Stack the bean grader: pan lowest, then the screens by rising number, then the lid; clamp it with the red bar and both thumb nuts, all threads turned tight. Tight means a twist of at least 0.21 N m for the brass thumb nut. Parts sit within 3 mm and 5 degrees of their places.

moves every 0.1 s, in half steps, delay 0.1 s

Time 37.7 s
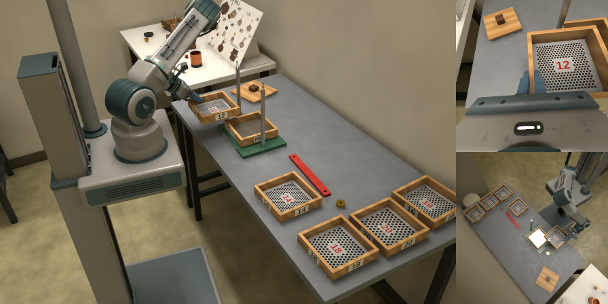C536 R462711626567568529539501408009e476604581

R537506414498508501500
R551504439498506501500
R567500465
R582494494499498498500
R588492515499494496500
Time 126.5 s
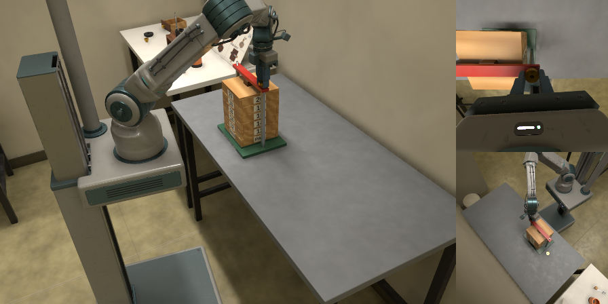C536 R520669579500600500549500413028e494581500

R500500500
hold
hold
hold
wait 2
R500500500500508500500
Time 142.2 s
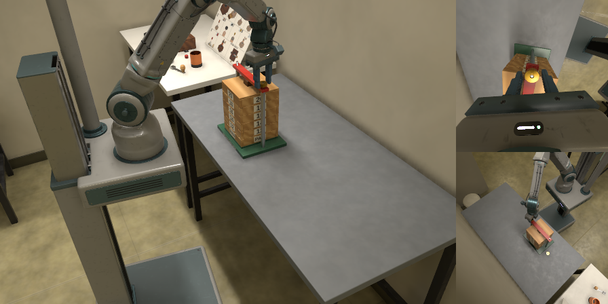C536 R520670579501600501435501424040e480567513

R498500501498390501500
R500500500501388502500
R500500500501388502500
R500500500500388500500
R501502502500390500500
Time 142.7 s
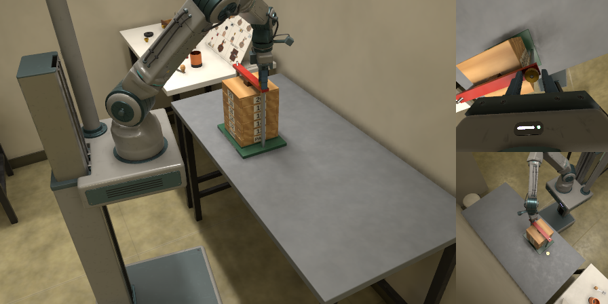C536 R520669579500600501531501405040e489575504

R500502500500396500500
R500500500500434500500
R500500500500476500500
hold
R498500501
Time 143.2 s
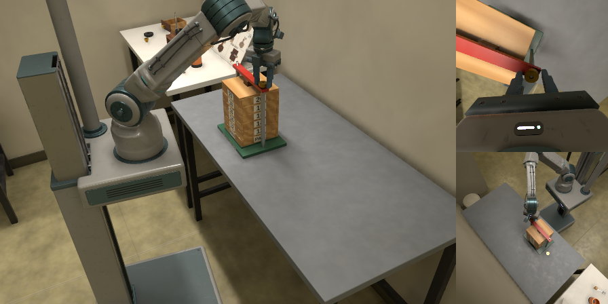C536 R520670579500600501579501439040e493580500

R500500500500500500460
hold
R500500500
hold
hold
hold
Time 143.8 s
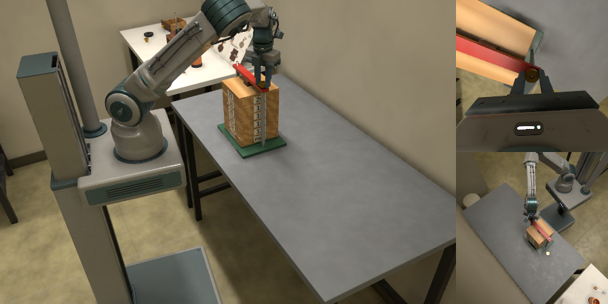C536 R520670579500600501579501439028e493580500

R500500500500546500500
R500500500500592500500e479474519
R500500500500610500500
R500500500500610500500
R500500500500612500500
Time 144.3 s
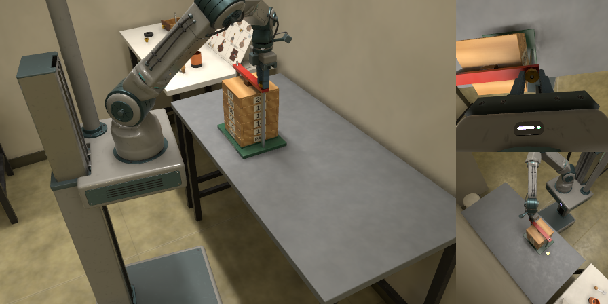C536 R520670579500600501509501400028e488574505

R500500500500612500500
R500500500500612500500
R500498500499612498500
R500498500499612498500
R500498500499612498500
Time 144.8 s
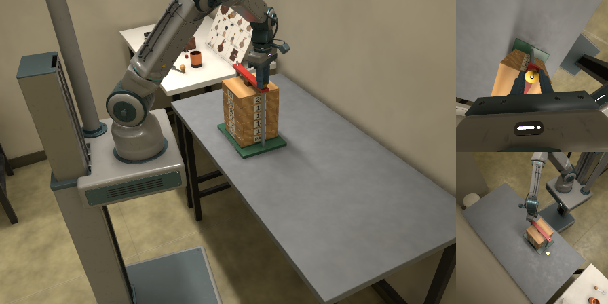C536 R520670579500600500426500433028e479566514

R500498500501610498500
R502498499501610498500
R501498498499612498500e478488523
R501498498499612498500
R501498498499612498500
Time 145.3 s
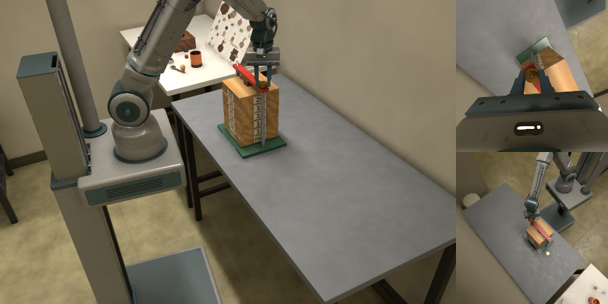C536 R520670579500600500407500538028e473563522

R500498500499612498500
R500498500499612498500
R499498498499610498500
R501498498499610498500
R501498498498612499500
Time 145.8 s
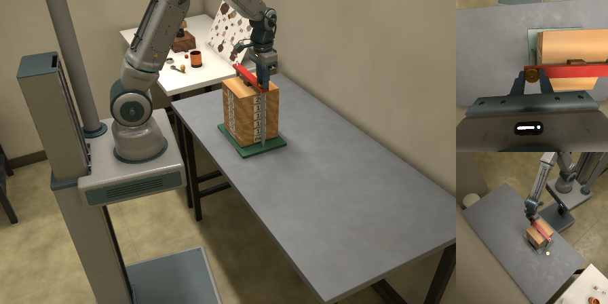C536 R520670579500600500474500596028e468561528

R501498498498612499500
R499498498498612499500
R499498498498612499500e488498516
R499498498500612500500
R499498498500612500500
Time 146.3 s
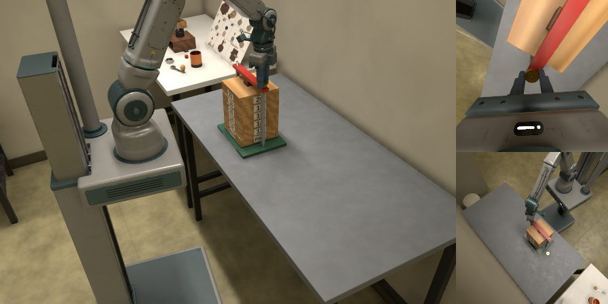C536 R520670579499600500569500573028e465560533

R499498498500612500500
R499498498500612500500
R499498498500612500500
R499498498500612500500
R499498498500612500500
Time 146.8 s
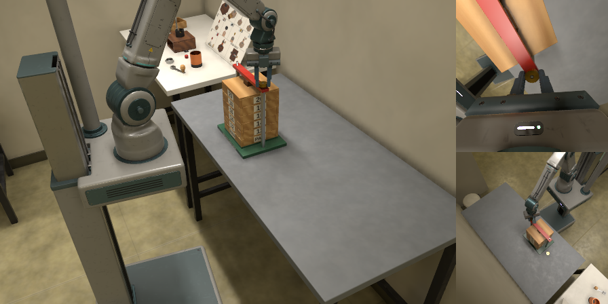C536 R520670579499600501595501469028e461560539

R499498498500610500500
R499498498500604500500
R499498498500566500500
R499498498500526500500
hold
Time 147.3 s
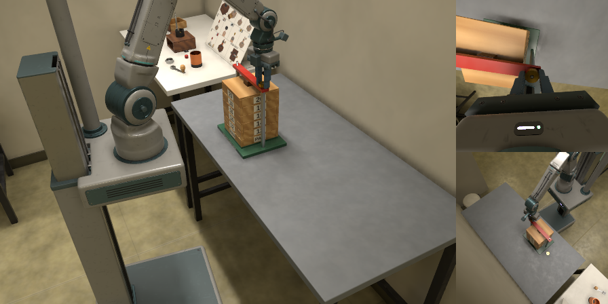C536 R520670579500600501561501421028e458560543

hold
R499498498500498500511
hold
hold
hold
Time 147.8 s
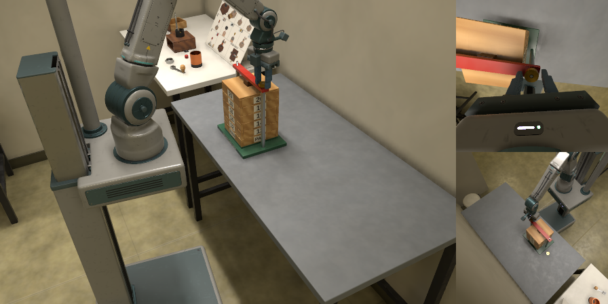C536 R520670579500600501561501421039e458560542

R500500500500492500500
R500500500500456500500
R500500500500414500500
R500500500500392500500
R500500500500388500500
R500500500500390500500
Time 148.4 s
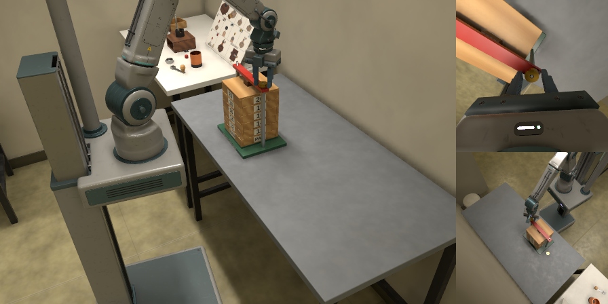C536 R520670579499600500596501471039e460560539

R500500500500390500500
R499500498500388500500
R499500498498388501500
R500498500498390501500
R500500500499390502500
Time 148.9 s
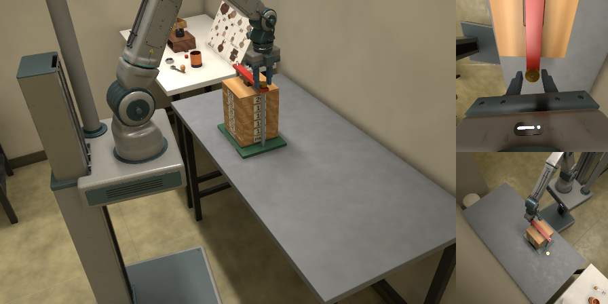C536 R520670579500600499568501574039e464560535

R500500500501390502500
R502500499501388502500
R502500499500388500500e518502476
R500500500500390500500
R500500500500390500500
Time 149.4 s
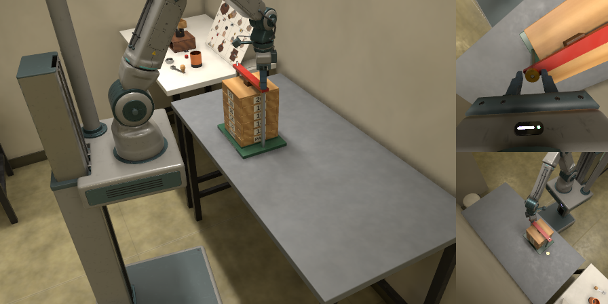C536 R520670579500600499473501596039e468561529

R500500500500388500500
R500500500500388500500
R500500500498390501500
R500500500498390501500
R500500500500388500500e524512470
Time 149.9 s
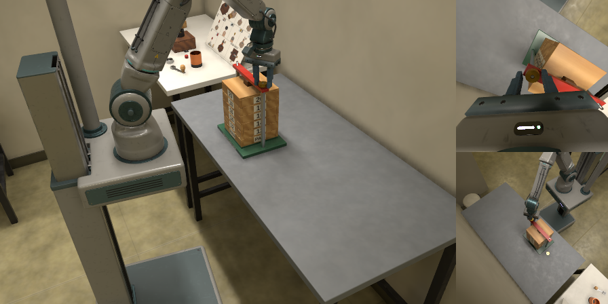C536 R520670579501600499407501537039e472562524

R499500498500388500500
R499500498500390500500
R501500502498390501500
R501502502498390501500
R500500500501388502500
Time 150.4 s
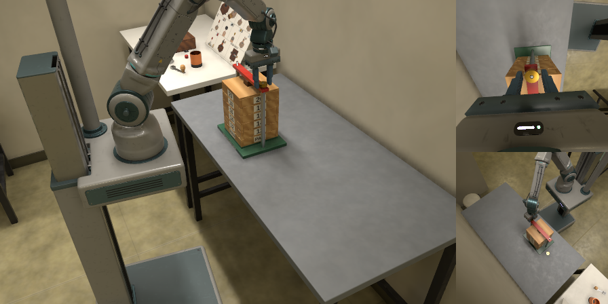C536 R520670579501600500420501441039e478566516

R499500498501388502500
R500500500500390500500e533526463
R501502502500390500500
R500500500500390500500
R499500498500388500500
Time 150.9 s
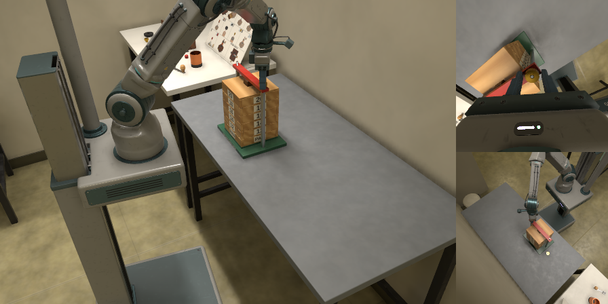C536 R520670579500600501518501402039e486572507

R498500501500388500500
R500502500498396501500
R500500500500434500500
hold
hold
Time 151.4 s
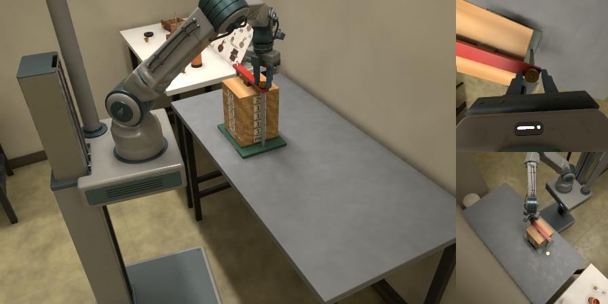C536 R520670579500600501578501437039e492578501

hold
R500500500498500501461
R500500500
hold
hold
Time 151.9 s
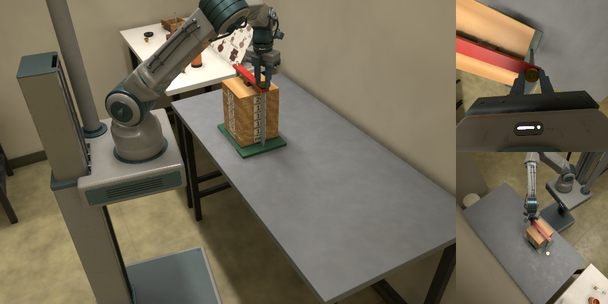C536 R520670579500600500578500437029e492578502

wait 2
R500500500502546499500
R500500500502590499500
R500500500500608500500
R500500500500610500500e473472527
R502500499500610500500
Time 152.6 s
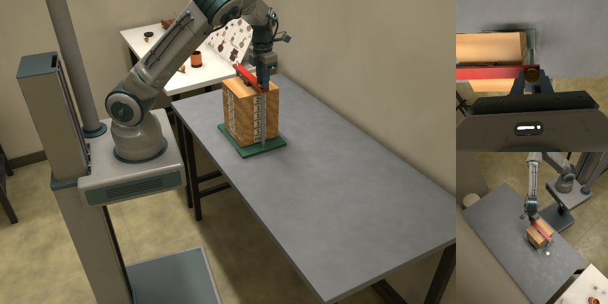C536 R520670579500600501527501404029e486572507

R502500499500610500500
R502500499502610499500
R502500499501610498500
R502500499499610498500
R502500499499608498500
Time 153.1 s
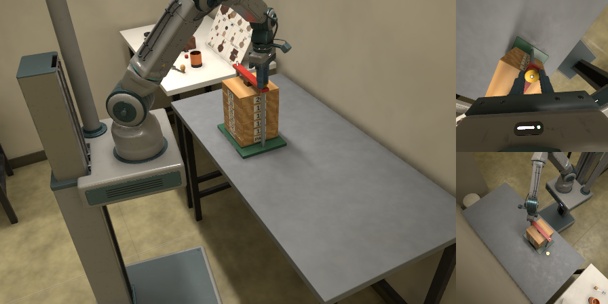C536 R520670579500600500433500426029e479566516

R501500498499608498500
R501500498499610498500
R501500498499610498500
R501500498499610498500
R501500498499610498500
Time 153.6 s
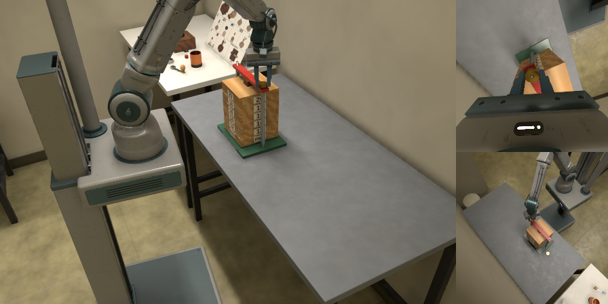C536 R520670579500600500401500516029e472562523

R499500498499610498500
R499500498499610498500e485494519
R499500498499610498500
R499500498499608498500
R499500498499608498500
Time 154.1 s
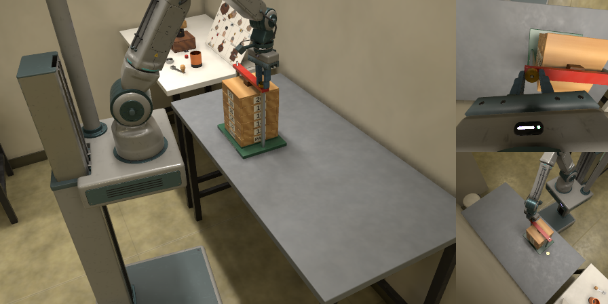C536 R520670579499600500461500592029e468561529

R499500498498610499500
R499500498498610499500
R499500498498610501500
R499500498498610501500
R499500498498610501500
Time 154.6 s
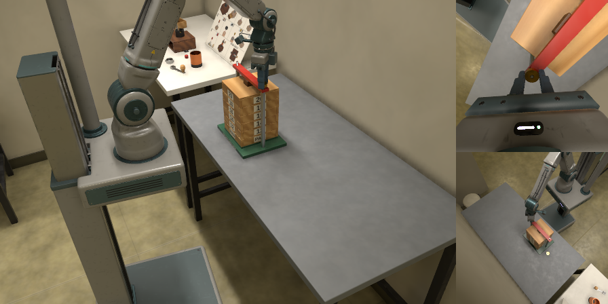C536 R520670579499600500557500582029e464560535

R499500498498608501500
R499500498500608500500
R499500498500608500500
R499500498500598500500e491500513
R499500498500582500500
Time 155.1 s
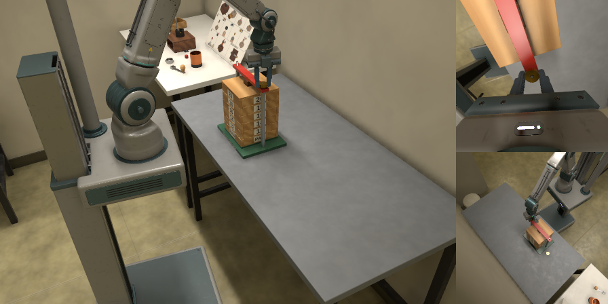C536 R520670579499600501600501498029e461560539

R499500498500568500500
R499498498500556500500
R499498498500544500500
R499498498500532500500
R499498498500524500500
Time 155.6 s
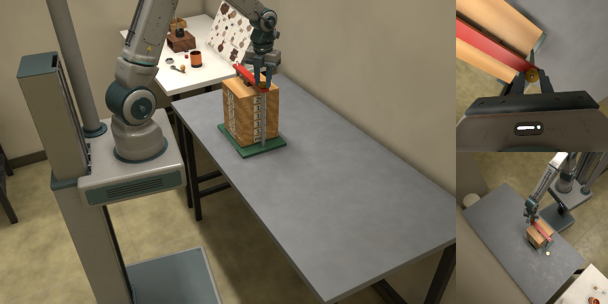C536 R520670579500600501586501448029e459560542

R500498500500518500500
hold
R502498499500504500500
hold
hold
R502498499500508500500
